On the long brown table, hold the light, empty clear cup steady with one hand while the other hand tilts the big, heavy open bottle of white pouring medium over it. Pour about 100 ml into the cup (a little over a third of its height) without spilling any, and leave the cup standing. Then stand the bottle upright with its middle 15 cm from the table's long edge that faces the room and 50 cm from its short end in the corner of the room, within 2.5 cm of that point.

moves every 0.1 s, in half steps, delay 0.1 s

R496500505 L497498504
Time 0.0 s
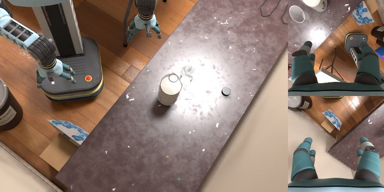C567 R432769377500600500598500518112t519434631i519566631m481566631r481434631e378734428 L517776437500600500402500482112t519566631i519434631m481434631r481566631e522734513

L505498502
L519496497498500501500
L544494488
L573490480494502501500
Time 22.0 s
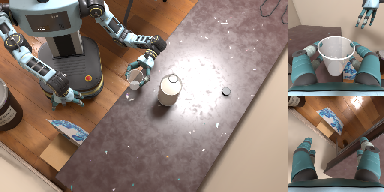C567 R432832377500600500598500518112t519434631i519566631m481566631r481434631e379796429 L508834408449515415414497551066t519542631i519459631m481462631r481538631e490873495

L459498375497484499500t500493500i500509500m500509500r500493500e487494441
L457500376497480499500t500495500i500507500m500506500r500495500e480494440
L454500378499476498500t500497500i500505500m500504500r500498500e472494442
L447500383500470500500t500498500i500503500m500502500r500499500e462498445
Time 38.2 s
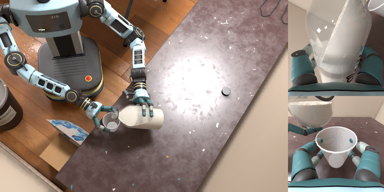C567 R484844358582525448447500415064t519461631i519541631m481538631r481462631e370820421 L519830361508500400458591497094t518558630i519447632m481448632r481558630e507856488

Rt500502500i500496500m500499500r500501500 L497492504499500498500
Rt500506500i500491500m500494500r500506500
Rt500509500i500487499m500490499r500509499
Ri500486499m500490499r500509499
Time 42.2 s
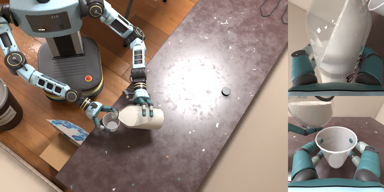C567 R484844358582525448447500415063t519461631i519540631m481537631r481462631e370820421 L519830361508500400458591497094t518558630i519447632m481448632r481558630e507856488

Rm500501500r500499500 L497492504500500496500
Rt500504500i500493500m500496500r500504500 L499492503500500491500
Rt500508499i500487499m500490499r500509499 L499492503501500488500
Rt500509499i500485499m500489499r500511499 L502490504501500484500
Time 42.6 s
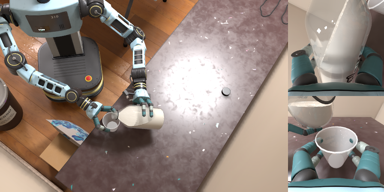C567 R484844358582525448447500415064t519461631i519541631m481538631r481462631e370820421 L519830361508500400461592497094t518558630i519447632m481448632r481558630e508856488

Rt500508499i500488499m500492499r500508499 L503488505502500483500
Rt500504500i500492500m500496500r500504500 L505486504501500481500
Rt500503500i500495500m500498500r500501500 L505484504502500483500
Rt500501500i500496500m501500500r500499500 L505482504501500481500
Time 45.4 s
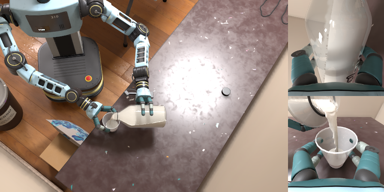C567 R484844358582525448447500415064t519461631i519541631m481538631r481462631e370820421 L521827361508500400483599499094t518558630i519447632m481448632r481558630e513850489

Rt500506499i500490499m500493499r500507499
Rt500508499i500486499m500489499r500510499
Ri500487499m500491499r500509499
Rt500505500i500491500m500495500r500505500
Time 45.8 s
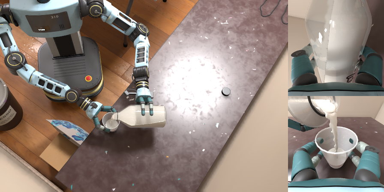C567 R484844358582525448447500415062t519462631i519540631m481537631r481463631e370820421 L521827361508500400483599499094t518558630i519447632m481448632r481558630e513850489

Rt500503500i500494500m500498500r500502500
Rt500502500i500496500m500499500r500501500
Rt500501500i500497500m500501500r500499500
Ri500498500m500501500r500499500
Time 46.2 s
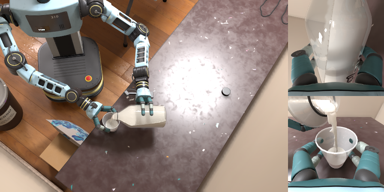C567 R484844358582525448447500415063t519462631i519540631m481537631r481463631e370820421 L521827361508500400483599499094t518558630i519447632m481448632r481558630e513850489

Rt500501500i500499500m500502500r500498500
Rt500501500
Rt500502500i500495500m500498500r500501500
Rt500505500i500491500m500494500r500506500
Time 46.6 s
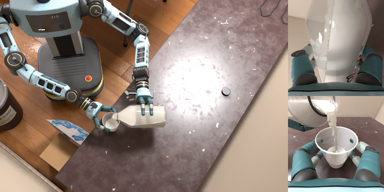C567 R484844358582525448447500415065t519461631i519542631m481539631r481461631e370820421 L521827361508500400483599499094t518558630i519447632m481448632r481558630e513850489

Rt500508500i500487499m500490499r500510499
Rt500507500m500492499r500508499
Rt500505500i500492500m500495500r500504500
Rt500503500i500494500m500498500r500502500
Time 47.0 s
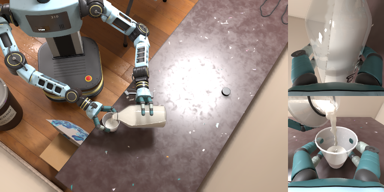C567 R484844358582525448447500415062t519462631i519540631m481537631r481463631e370820421 L521827361508500400483599499094t518558630i519447632m481448632r481558630e513850489

Rt500502500i500496500m500499500r500500501
Rt500501500i500497500m500501500r500499500
Rt500501500i500498500r500499500
Rt500501500m500502500
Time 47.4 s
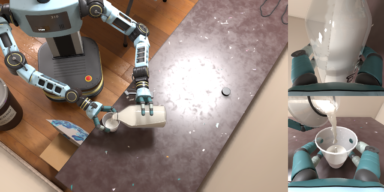C567 R484844358582525448447500415063t519461631i519540631m481538631r481462631e370820421 L521827361508500400483599499094t518558630i519447632m481448632r481558630e513850489

Rt500503500i500495500m500498500r500502500
Rt500506499i500490499m500493499r500507499 L496492502499500503500
Rt500508499i500487499m500489499r500510499 L495496503498500505500
Ri500489499m500492499r500508499 L493500504499500512500
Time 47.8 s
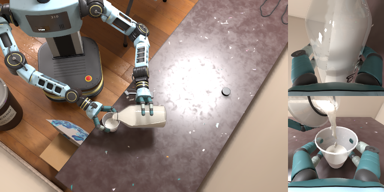C567 R484844358582525448447500415063t519462631i519540631m481537631r481463631e370820421 L521827361508500400482598498094t518558630i519447632m481448632r481558630e513850489

Rt500504500i500492500m500496500r500504500 L488504504499500519500
Rt500502500i500495500m500498500r500501500 L488504502498500526500
Ri500496500m500500501r500499500 L488502502496500531500
Rt500501500i500497500m500501500 L488496502496500536500
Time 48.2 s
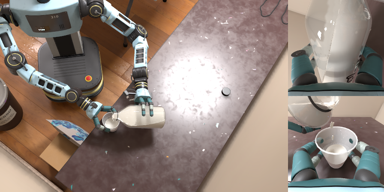C567 R484844358582525448447500415062t519462631i519540631m481537631r481463631e370820421 L520829361508500400468595497094t518558630i519447632m481448632r481558630e510854488

Ri500498500m500501500r500499500 L488490504496500540500
Rt500501501i500499500m500501500r500499500 L491486505497500542500
Rm500501500r500499500 L494484505497500542500e476522485
Rt500503500i500496500m500498500r500501500 L496484509495500541500
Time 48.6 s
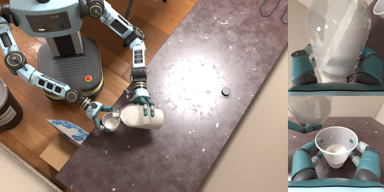C567 R484844358582525448447500415065t519461631i519541631m481539631r481461631e370820421 L519828361508500400445583496094t518558630i519447632m481448632r481558630e506857486

Rt500506499i500490499m500493499r500507499 L498486513495500541500
Rt500509499i500485499m500488499r500511499 L501490520495498541500
Ri500486499m500490499 L504494525496498540500
Rt500505500i500491500m500494500r500505500 L508496528497498542500
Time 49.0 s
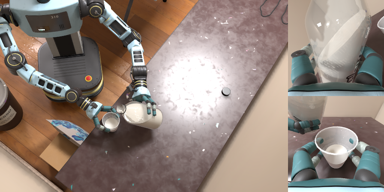C567 R484844358582525448447500415062t519462631i519540631m481537631r481463631e370820421 L519828363508500400427568494094t518558630i519447632m481448632r481558630e503861486

Rt500503500i500494500m500498500r500502500 L509496529496498543500
Rt500502500i500496500m500499500r500501500 L509496529495498541500
Rt500501500i500497500m500501500r500499500 L507498530495498541500
Ri500498500m500501500r500499500 L506496529495498541500
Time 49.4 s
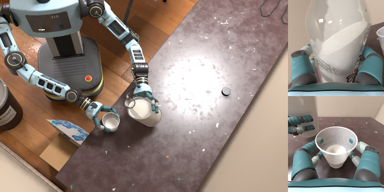C567 R484844358582525448447500415063t519462631i519540631m481538631r481463631e370820421 L522828368510500400411544491094t518558630i519447632m481448632r481557630e499865488

Rt500501500i500498500m500501500r500498500 L508498528496498543500e471522502
Rt500501500i500499500m500501500 L508496528496498543500e470522500
Rt500502500i500496500m500499500r500501500 L509498529496498540500e470520500
Rt500504500i500492500m500495500r500505500 L508500528497498538500e474518502
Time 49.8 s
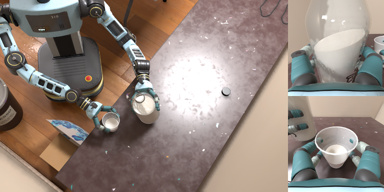C567 R484844358582525448447500415064t519461631i519541631m481539631r481461631e370820421 L523829372511500401403522490094t518558630i519447632m481447632r481557630e495868489

Rt500507499i500488499m500491499r500509499 L506504524497498533500e478516505
Rm500492499 L502514517498498526500
Rt500505500i500492500m500496500r500504500 L499520512498498517500
Rt500503500i500495500m500498500r500502500 L499520507
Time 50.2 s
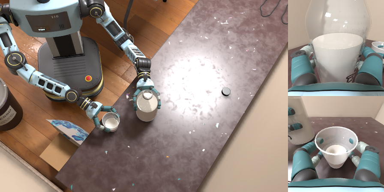C567 R484844358582525448447500415062t519462631i519540631m481537631r481463631e370820421 L525832376512500401401503488094t518557630i519447632m481447632r481557630e491871490

Rt500502500i500496500m500499500r500500501 L498518505499500503500
Rt500501500i500497500m500501500r500499500 L497510504
Ri500498500r500499500 L496504502
Rt500501500i500499500m500502500r500499500
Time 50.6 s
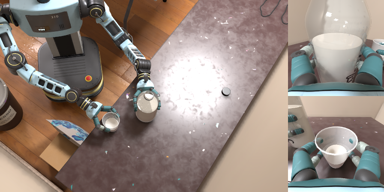C567 R484844358582525448447500415063t519461631i519540631m481538631r481462631e370820421 L525836376512500401401500488094t518557630i519447632m481447632r481557630e490873492

Ri500498500m500501500
Rt500503500i500495500m500498500r500502500
Rt500505500i500491500m500494500r500506500
Rt500506500i500489499m500492499r500508499
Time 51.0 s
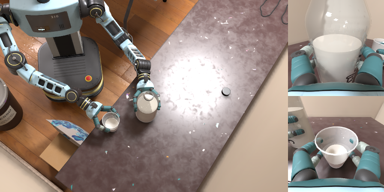C567 R484844358582525448447500415064t519461631i519541631m481539631r481462631e370820421 L525836376512500401401500488094t518557630i519447632m481447632r481557630e490873492

Ri500491500m500494500r500506500
Rt500504500i500494500m500497500r500503500
R496496505t500502500i500496500m500499500r500501500
Rt500501500i500497500m500501500r500499500
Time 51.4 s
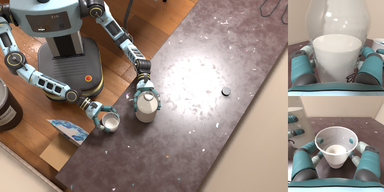C567 R484844358582525448447500415062t519462631i519540631m481537631r481463631e370820421 L525836376512500401401500488094t518557630i519447632m481447632r481557630e490873492

Ri500498500
Rt500501500m500501500r500499500
Ri500497500
Rt500503500i500494500m500497500r500503500
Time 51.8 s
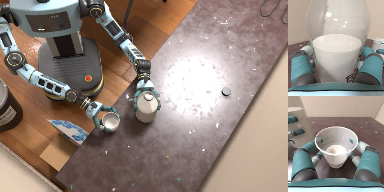C567 R484844358582525448447500415064t519461631i519541631m481539631r481462631e370820421 L525836376512500401401500488094t518557630i519447632m481447632r481557630e490873492

Rt500506500i500490500m500493500r500507500
Rt500507499i500488499m500491499r500509499
Ri500490499m500493499r500506499
Rt500504500i500493500m500497500r500503500
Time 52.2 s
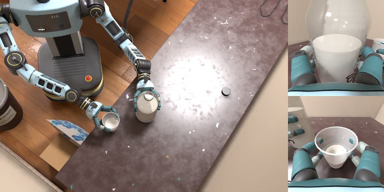C567 R484844358582525448447500415062t519462631i519540631m481537631r481463631e370820421 L525836376512500401401500488094t518557630i519447632m481447632r481557630e490873492

Rt500502500i500496500m500499500r500501500
Rt500501501i500497500m500501500r500499500
Ri500498500m500501500
Rt500501500m500501500r500499500
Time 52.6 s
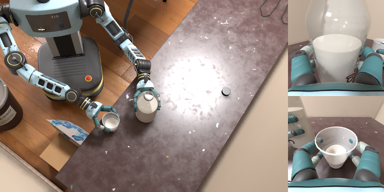C567 R484844358582525448447500415063t519461631i519540631m481538631r481462631e370820421 L525836376512500401401500488094t518557630i519447632m481447632r481557630e490873492

Rt500503500i500496500m500499500r500501500
Rt500506499i500491499m500494499r500506499
Rt500508499i500488499m500490499r500510499
Rm500492499r500508499
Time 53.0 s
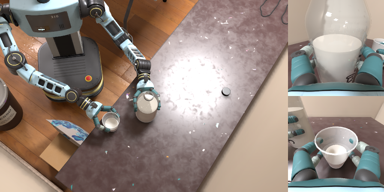C567 R484844358582525448447500415062t519462631i519540631m481537631r481463631e370820421 L525836376512500401401500488094t518557630i519447632m481447632r481557630e490873492

Rt500504500i500493500m500495500r500504500 L496498505t500464499i500545496m500545495r500449494
Rt500501500i500497500m500499500r500501500 Lt500486502i500517502m500517502r500480502
Rt500498500i500501500m500501500r500498500 Lt500501500i500499500m500499500r500501500
Rt500496500i500503500m500503500r500496500 Lt500503500i500498500m500498500r500503500
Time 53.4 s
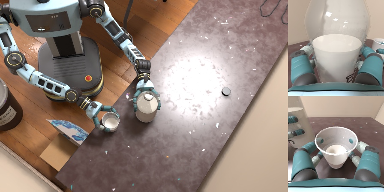C567 R484844358582525448447500415062t519462631i519540631m481537631r481463631e370820421 L525836376512500401401500488096t518558630i519445632m481446632r481557630e490873492

Rt500495500i500505500m500505500r500495500 Lt500505500i500497501m500497501r500505500
Rt500484500i500516500m500517500r500484500 Lt500510500i500491500m500490500r500509500
Rt500476500i500524500m500527500r500474500 Lt500507501i500490500m500489500r500507501
Rt500481500r500477500 Lt500503501i500493499m500492499r500503501
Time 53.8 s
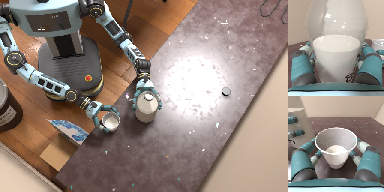C567 R484844358582525448447500415084t519450631i519550632m481547632r481453631e370820421 L525836377512500401401500488112t518566630i519438632m481438632r481565630e490873492

Rt500489499m500514499 Lt500499501m500498500
Rt500496500 Li500500499m500501500
Ri500501500 Lt500499500i500501500
hold
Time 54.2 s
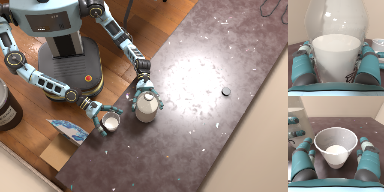C567 R484844358582525448447500415112t518434631i519566631m481566631r481434631e370820421 L525836377512500401401500488112t518567631i519434631m481434631r481567631e490873492

hold
hold
hold
hold
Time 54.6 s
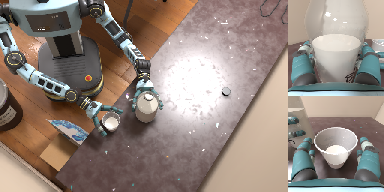C567 R484844358582525448447500415112t518433631i519566631m481566631r481434631e370820421 L525836377512500401401500488112t518566631i519434631m481434631r481567631e490873492

hold
R492498506 L497498508
R487496509 L496496518
R474492516 L495496537
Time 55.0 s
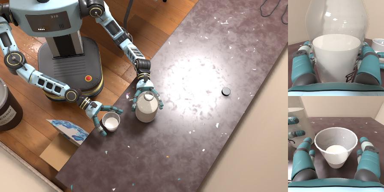C567 R483844359582525448447500415112t518433631i519566631m481566631r481434631e370820421 L525836377512500401401500488112t518566631i519434631m481434631r481567631e490873493

R463488524 L490496555
R447484528 L490498571
R436480529 L487498579e482512564
R420478520 L478498579500502500500
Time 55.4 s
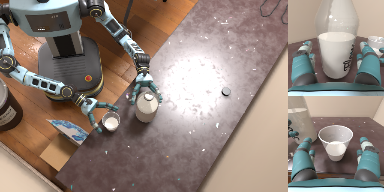C567 R477842362582525448446500416112t518433631i519566631m481566631r481434631e361822418 L524836387512500401401500488112t518566631i519434631m481434631r481566631e489874500

R406478511 L467500574500504500500
R388476498 L442500562498510501500
R377474490e384474494 L417502548499514498500
R371474482e379464503 L393500525499518498500
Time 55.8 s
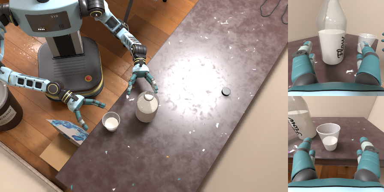C567 R460838364582524448446500416112t518433631i519566631m481566631r481434631e344822414 L517836399509500400400500491112t518566631i519434631m481434631r481566631e484876511

R370474480e386464510 L379500503502520499500
R380476482e394460517 L379494476507522501500
R392478484e411462520 L384486452511522499500
R417484487502500499500 L404474429517520498500
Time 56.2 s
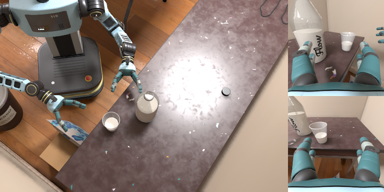C567 R439834360582524448446500416112t518433631i519566631m481566631r481434631e324817416 L497836398498502400400500502112t518566631i519434631m481434631r481566631e478878515

R442488492 L425464413521518498500
R469494496 L455454406526516498500
R486498499 L482446410526514498500e562450356
L502448431523508497500e551448383
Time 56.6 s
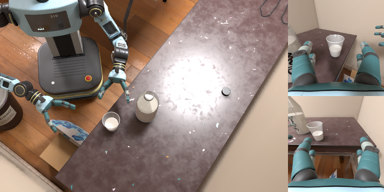C567 R429832359582524448446500416112t518433631i519566631m481566631r481434631e315813418 L485831383488514402401500512112t518566631i519434631m481434631r481566631e484876496

L510458454517506498500
L508474476
L504486491
L501494497502500499500
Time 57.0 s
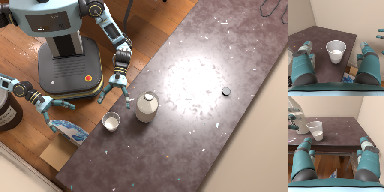C567 R429832359582525448446501416112t518433631i519566631m481566631r481434631e314813419 L486825375484524404401500516112t518566631i519434631m481434631r481566631e491868480

hold
hold
hold
hold
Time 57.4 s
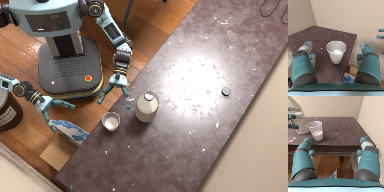C567 R429832359582525448446501416112t518433631i519566631m481566631r481434631e314813419 L486825375485524404401500516112t518566631i519434631m481434631r481566631e491867479

hold
R502500499 L501500502
L503502501
R502500499
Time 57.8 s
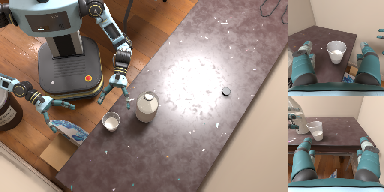C567 R429832359582525448446501416112t518433631i519566631m481566631r481434631e314813419 L486825375485524404401500516112t518566631i519434631m481434631r481566631e491867479

L500500500
hold
hold
hold
